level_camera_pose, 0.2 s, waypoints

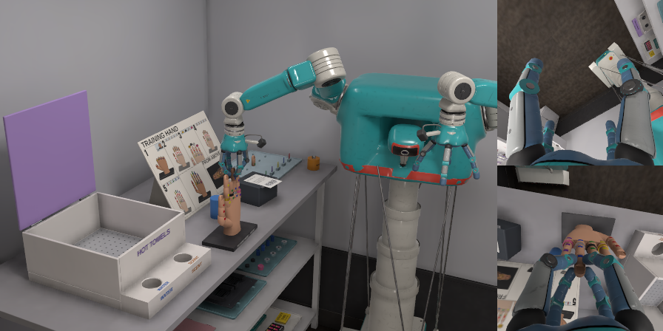R -45 710 1788, -3 100 1, -89 -2 -45, 17, tips 0 -15 123, 14 0 123, 0 15 123, -16 0 123. L 494 573 1452, 0 100 0, -93 0 36, 126, tips 0 73 123, 73 0 123, 0 -73 123, -73 0 123. Base. Camera 921, 0 36 93, 100 0 0
R489678697497600501411498455017t500500500i500500500m500500500r500500500 L623643613500600500407500536126t500500500i500500500m500500500r500500500 B500500500

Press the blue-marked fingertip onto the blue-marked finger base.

R489678697497600501411498455018i503500500m500501500r499500500 L624643613500600500407500536126
